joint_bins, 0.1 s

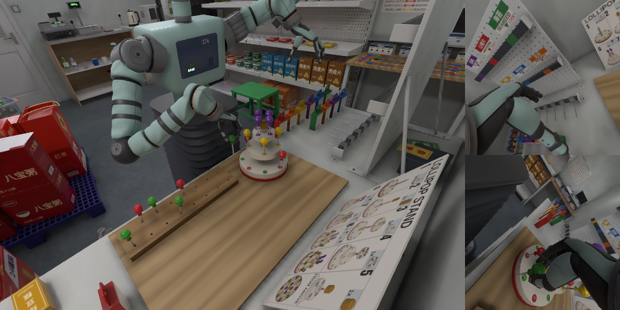R joints 24 36 -33 136 83 -100 13, 321 -78 140, 16 -3 -99, 15 99 0, 19, tips 14 23 105, 18 55 105, 3 55 105. L joints 111 74 -84 130 118 -115 147, 420 201 357, 0 0 -100, -87 -50 0, 81, tips 13 10 103, 18 -89 104, 3 -90 105. Torso joints 295. Base. Camera 838 -525 577, -60 52 -61, 69 72 -7

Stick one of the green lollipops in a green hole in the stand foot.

133 113 114 126 110 116 156 13 128 128 128 128 128 128 128 128 128 127 128 128 128 127 128 128 255 128 128 128 128 128 128 128 128 128 129 128 128 128
